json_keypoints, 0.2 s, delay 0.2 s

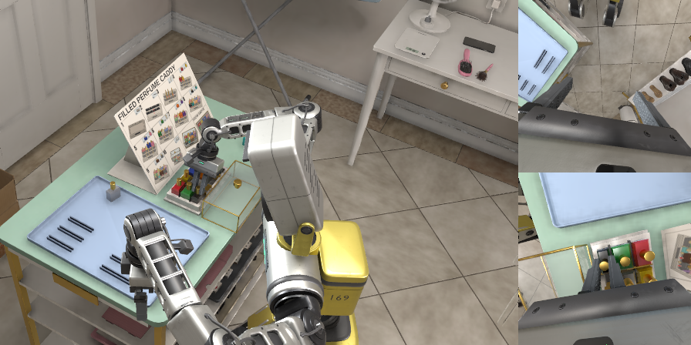R 270 -446 835, 13 24 -96, 88 -48 0, 15. L 380 136 1107, 0 0 -100, 0 100 0, 110. Base. Camera 297 901 2207, -11 -72 -69, -99 4 12
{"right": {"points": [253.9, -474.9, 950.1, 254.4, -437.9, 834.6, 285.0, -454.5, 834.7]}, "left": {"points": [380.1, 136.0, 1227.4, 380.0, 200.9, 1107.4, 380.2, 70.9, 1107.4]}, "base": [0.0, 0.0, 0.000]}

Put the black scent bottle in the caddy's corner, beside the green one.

{"right": {"points": [253.9, -474.8, 949.1, 247.8, -434.3, 833.6, 291.6, -458.0, 833.7]}, "left": {"points": [380.2, 135.8, 1227.3, 380.1, 200.8, 1107.3, 380.3, 70.8, 1107.3]}, "base": [-0.1, 0.0, 0.000]}
